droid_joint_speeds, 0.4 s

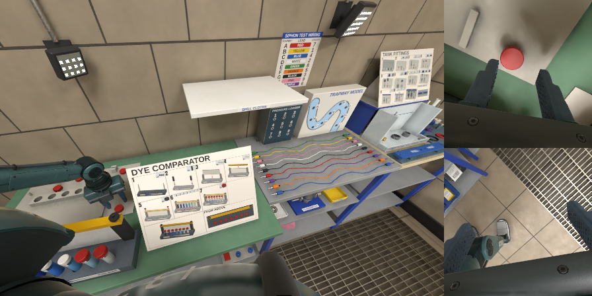R joints -66 48 20 135 -149 52 -152, 201 -369 864, 33 1 -94, -2 -100 -1, 110. L joints 54 84 -90 94 79 -53 60, 343 515 864, 5 5 -100, 72 -70 0, 46. Torso joints 502. Base. Head 15 40. Camera 111 22 1439, 74 20 -64, 26 -97 0

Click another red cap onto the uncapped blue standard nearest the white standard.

[0.00, 0.00, 0.00, 0.00, 0.00, 0.00, 0.00, 0.00, -0.12, -0.12, -0.05, -0.19, 0.00, 0.18, -0.05, 0.58, 0.000, 0.000, 0.000, 0.000, 0.00, 0.00]
